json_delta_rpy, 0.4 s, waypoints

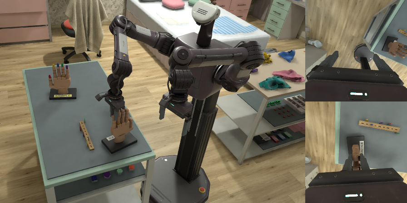R 511 -134 1052, 1 0 -100, -8 -100 0, 23. L 523 245 1268, 0 0 -100, 0 -100 0, 110. Base. Camera 1214 742 1978, -60 -54 -59, -71 69 10

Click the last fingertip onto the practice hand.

{"right": {"position": {"x": -0.8, "y": 0.2, "z": -11.7}, "rotation": {"roll": 0.0, "pitch": 0.8, "yaw": 0.2}, "grip": 0.00}, "left": {"position": {"x": 2.5, "y": -0.1, "z": -1.1}, "rotation": {"roll": 0.1, "pitch": 0.2, "yaw": 0.0}}}
